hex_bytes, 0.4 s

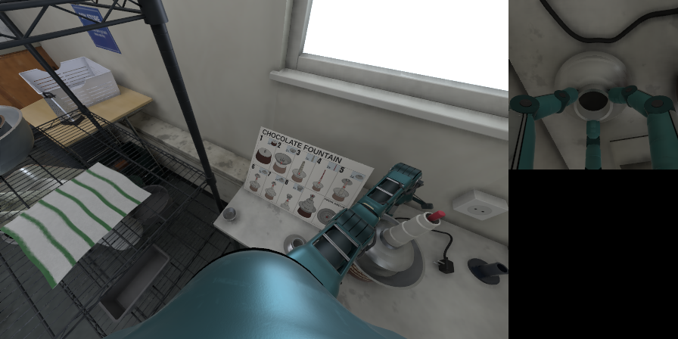R 516 640 324, 0 100 0, -96 0 -28, 43, tips 0 -30 152, 26 15 152, -25 14 152. Base. Head 0 51. Camera 688, 0 78 63, 100 0 0

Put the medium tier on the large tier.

7D481352381183C855D00800800800800800800800800800800800800800800
